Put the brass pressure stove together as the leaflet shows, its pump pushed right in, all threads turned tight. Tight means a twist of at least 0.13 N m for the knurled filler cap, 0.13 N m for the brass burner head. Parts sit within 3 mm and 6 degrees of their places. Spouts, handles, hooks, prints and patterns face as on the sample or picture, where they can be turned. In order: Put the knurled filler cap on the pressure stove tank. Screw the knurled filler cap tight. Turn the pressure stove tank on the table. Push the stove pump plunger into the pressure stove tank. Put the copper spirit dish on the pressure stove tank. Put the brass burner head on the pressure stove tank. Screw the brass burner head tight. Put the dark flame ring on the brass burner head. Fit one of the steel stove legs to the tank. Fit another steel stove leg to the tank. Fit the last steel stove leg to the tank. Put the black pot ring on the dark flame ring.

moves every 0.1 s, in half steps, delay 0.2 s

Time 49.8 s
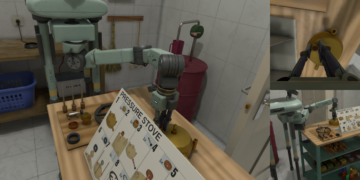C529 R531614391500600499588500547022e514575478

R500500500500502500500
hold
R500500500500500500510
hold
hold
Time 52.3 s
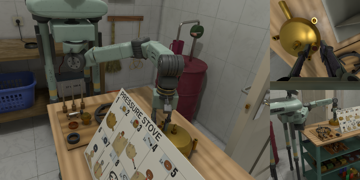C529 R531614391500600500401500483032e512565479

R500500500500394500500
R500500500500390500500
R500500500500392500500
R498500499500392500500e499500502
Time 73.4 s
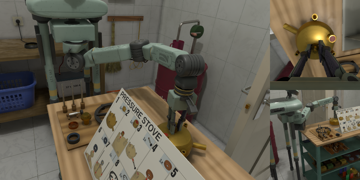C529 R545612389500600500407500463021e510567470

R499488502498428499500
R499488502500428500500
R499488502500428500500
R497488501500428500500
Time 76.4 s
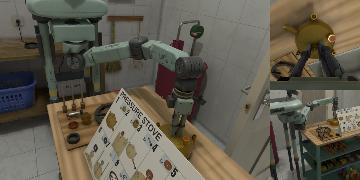C529 R545614389500600500507500400022e510564471

hold
R500498500
R500478500
R495454502500498500500
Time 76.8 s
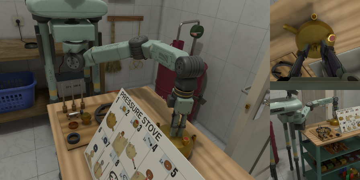C529 R545613389500600500507500400035e509564471

R479434512500494500500
R459430527502492501500
R432446542503490503500
R413468550504488506500
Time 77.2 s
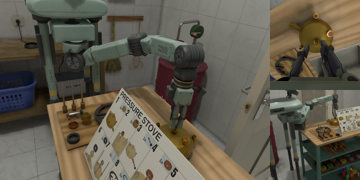C529 R541601391500600500510500401035e508558473

R401486553504488506500e505486571
R400496551504488506500e509504566
R398504550503488508500
R398508550505486509500e507510552
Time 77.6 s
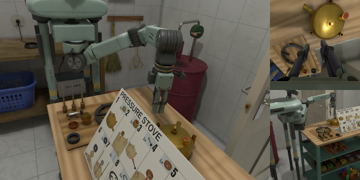C529 R521597402497600502519502402035e508554488

R397510547503486508500e510520546
R394514544503486508500e506514540
R397516543503488508500
R395518542503488508500e499502530
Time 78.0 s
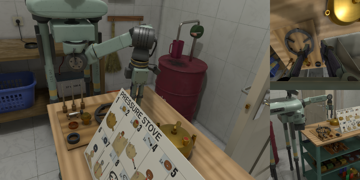C529 R500599412493600503528505404035e509555499

R396522540503488508500e509524519
R394526539503486508500e510526516
R397528538502486510500
R399528537502488510500
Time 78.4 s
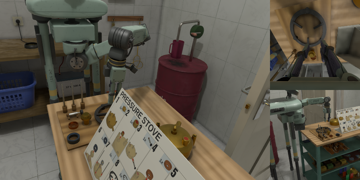C529 R477604421488599504537508407035e510558504

R398536539503488508500
R407542534501488507500
R426546528501490507500
R447546520501492507500
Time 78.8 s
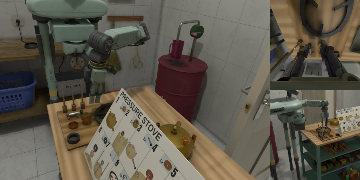C529 R457611429484599503544510411035e509556506

R469540510500494504500
R485528504
hold
R500504500
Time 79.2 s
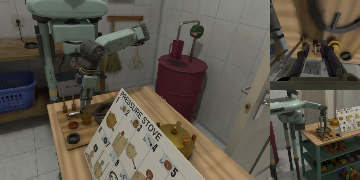C529 R449619431481598503548512413035e509557506

hold
hold
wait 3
R498520499e507514494
R496538500
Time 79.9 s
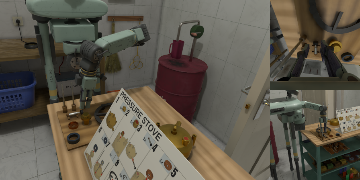C529 R449619431481598503548512413035e509557506

R496544500
R497536501499500502500
R497528501
R498522499
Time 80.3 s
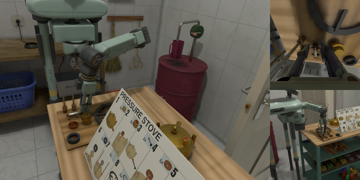C529 R449627431481598503548512413035e511560505

R498512499
R500504500
hold
R500500500
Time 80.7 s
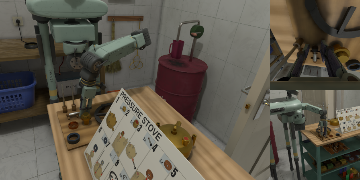C529 R448631431480598503548512413035e511561504

R500500500500500500465
hold
R500500500
hold
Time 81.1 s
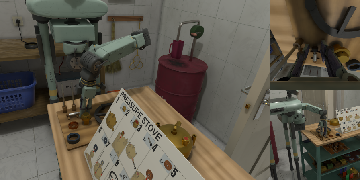C529 R448631431480598503548512413032e511561504

hold
hold
hold
hold
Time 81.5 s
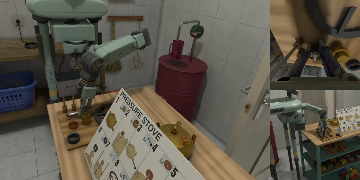C529 R448631431480598503548512413021e511561504

R500496500
R504478502
R513456506
R541444517498496499500
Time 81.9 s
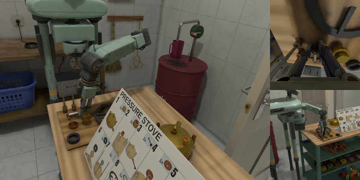C529 R448630431480598503548512413020e511561505

R572446526497492497500e487508580
R591458531495486496500e484520592
R600472532495484496500
R605484531494484495500
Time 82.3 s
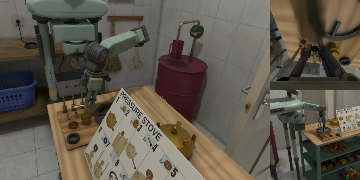C529 R459619435481598500551510415020e508562520

R608488528494484495500
R608494523494482493500
R609498521494482493500
R612500520494482493500e486524540
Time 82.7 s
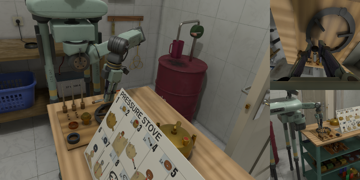C529 R481615442484599493561504421020e503567536

R611502518494482493500
R610506515494482493500
R613510512493482490500
R614512511493482490500
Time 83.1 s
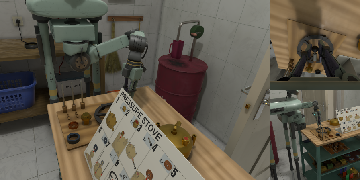C529 R504615446490599487571498430020e501571543

R609514506495484491500
R611516503495482491500
R612520501495482491500e513518486
R610522495495482491500e519522478
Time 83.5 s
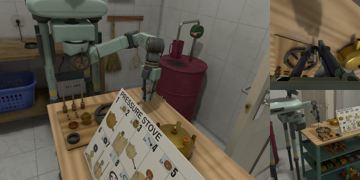C529 R528617448497598482579492440020e501574543

R610524491495482491500
R607526483496482489500
R599528475496484489500
R581528467495486491500
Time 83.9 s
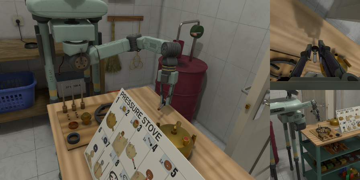C529 R550622447504598479586486451020e506577537

R558524460497488492500
R530516463498492495500
R509506471500496496500
R500502485
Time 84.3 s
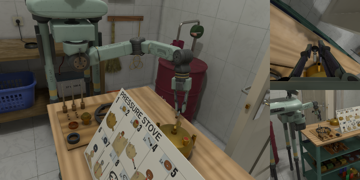C529 R566627441511597477589481460020e510580529

hold
hold
hold
hold
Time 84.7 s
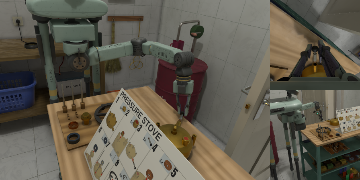C529 R566627438512597477589479460020e510579527

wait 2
R499500497
R496500494497500501500
R495500491
R496500489
R496500489
R496500489
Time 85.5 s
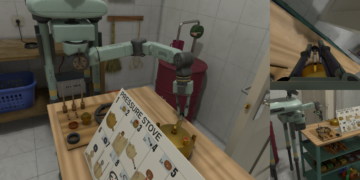C529 R565627437512596476590479461020e511580527

R495500491
R495500491
R497500492
hold
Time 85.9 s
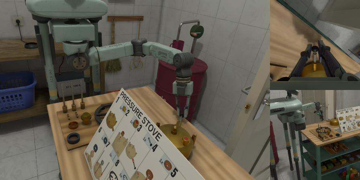C529 R565627435512596477590479461020e511579526

hold
hold
R496498489
R491498481
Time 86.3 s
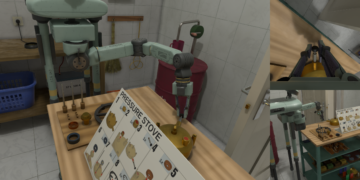C529 R564628434512596477590479461020e511579525

R488498473
R488500473
R487500472
R488500473
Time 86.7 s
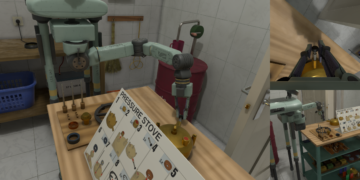C529 R563627429512597477590479461020e512579522

R488500474
R490500478
R493500486
hold
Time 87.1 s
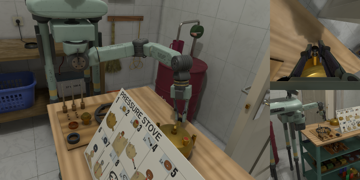C529 R560627425512597477590479461020e513578519

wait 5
R500500500500500500500
hold
hold
hold
R500500500
hold
hold
hold
R500500500500500500535
hold
hold
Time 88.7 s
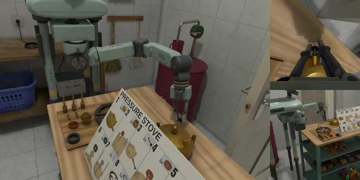C529 R560627425512597477590479461020e513578519

hold
hold
hold
hold
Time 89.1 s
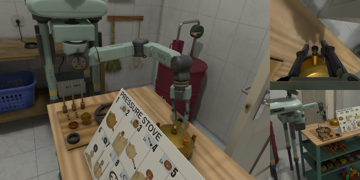C529 R560627425512597477590479461047e513578519

hold
R498494499
R494472499
R479450497499506502500
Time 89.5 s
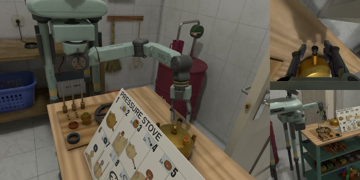C529 R560627425512597477590479461056e513578519

R450440495501516503500
R422450493505524503500
R403462491508526502500
R395472489507528503500
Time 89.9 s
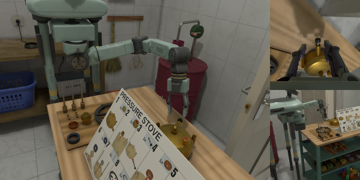C529 R551616424509597477586481452055e512572520

R393480488507528503500
R391484488507530503500
R392490486507528503500
R392490486507528503500e502492486
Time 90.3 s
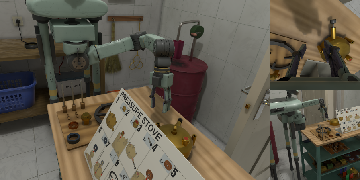C529 R528611421504598481574485435056e510567520

R390492485508528502500e504492478
R392494486506528501500
R390496485506530501500
R394496487508528502500
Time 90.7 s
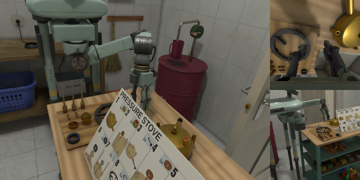C529 R505610418500599486559488420055e510565516

R392498486508528502500
R393502484506528501500
R391504483506528501500
R395504485507528499500e501486430
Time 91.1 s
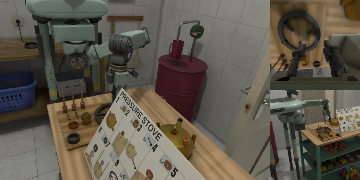C529 R482609415498600491541493409055e511560506

R393508484507528499500e507508413
R395512485505528498500e507520404
R396520483505528498500e497510402
R408528484505524498500e485496412
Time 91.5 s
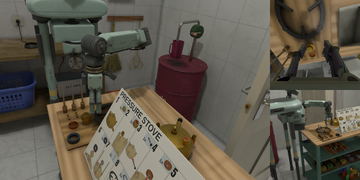C529 R460611412499600497521497402055e511560488

R426538488504518500500
R451542491502510501500
R476536495
R492524498500502500500
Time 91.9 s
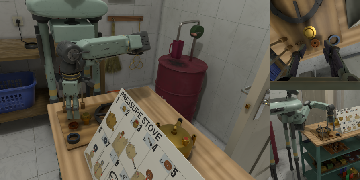C529 R444618409500600500508500400055e508560473

hold
R500504500
hold
hold
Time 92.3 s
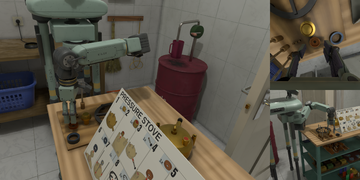C529 R443622409500600500507500400056e508561471

hold
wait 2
R500518500
R500536500
R500540500
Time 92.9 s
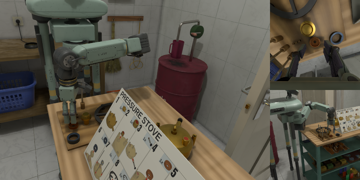C529 R443623409500600500507500400055e508561471

R500534500
R502528501
R500522500
hold
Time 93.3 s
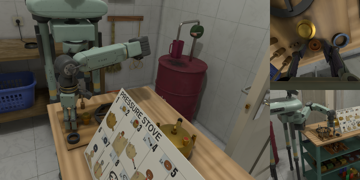C529 R443631409500600500507500400056e509564470

R500504500
hold
hold
R500500500500500500460
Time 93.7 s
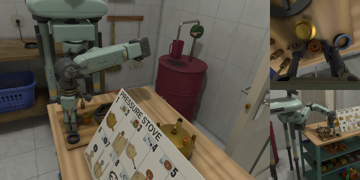C529 R443632409500600500507500400056e509564470

R500498500500500500460
R500500500500500500460
R500500500500500500460
R500500500500500500460
R500500500500500500490
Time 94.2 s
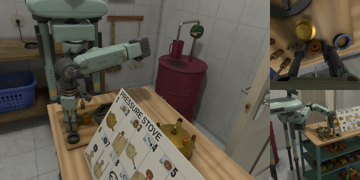C529 R443632409500600500507500400042e509564470

R500500500500500500490
R500500500500500500490
R500496500
R500474500500502500500e501500503
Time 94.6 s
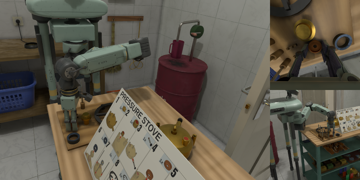C529 R443632409500600500507500400041e509564470

R504446502500504500500e499490511
R512422503500508500500
R526408505500510500500
R549414507500512500500
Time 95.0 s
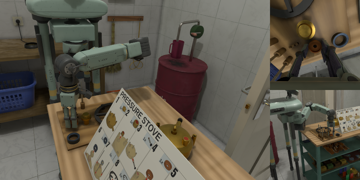C529 R443625410500600500505500400041e509562473

R573430509502512501500
R589450508502512501500
R600462507500512500500e516524551
R607472503501512498500
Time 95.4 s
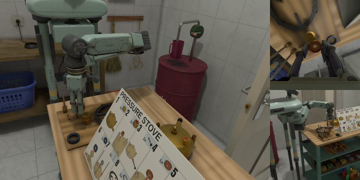C529 R455608411499600500496500400041e511561483

R606476498501514498500
R605476496501514498500e501498536
R604476493499512497500e494480532
R605476487499512497500
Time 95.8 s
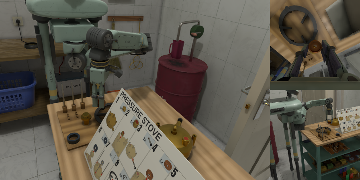C529 R477601412499600500486500401041e513565492

R605478482499512497500
R604480480501512498500
R602482474501512498500e494486484
R600484469499512497500e489472477
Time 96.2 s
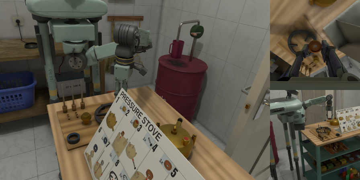C529 R500596409499600500478500402041e513563493

R604486464499512497500
R602494459499514497500
R598502455499514497500
R594512449499512497500
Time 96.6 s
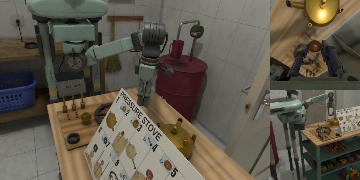C529 R521593403499600501469500405041e511561486

R588522448499510497500
R570532453497508497500
R548536463498506495500
R526530477
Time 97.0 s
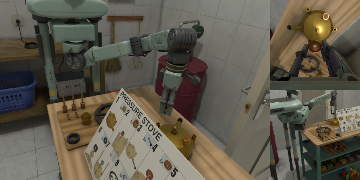C529 R540596393498600500461500408041e509564471

R512524488
R504514495
R501504498500500500500
hold
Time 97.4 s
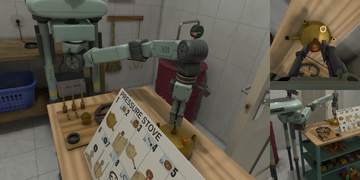C529 R545602389500600500459500409041e509566468

hold
hold
hold
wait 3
R499504497
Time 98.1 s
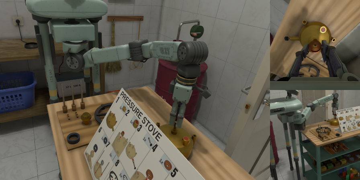C529 R545602389500600500459500409041e509566468

R499508497
R498512499
R500512500
R500512500
R500512500
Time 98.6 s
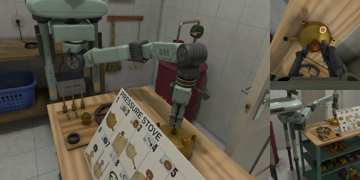C529 R545604388500600500459500409041e510567468

R500512500
R500510500
R500510500
R500512500
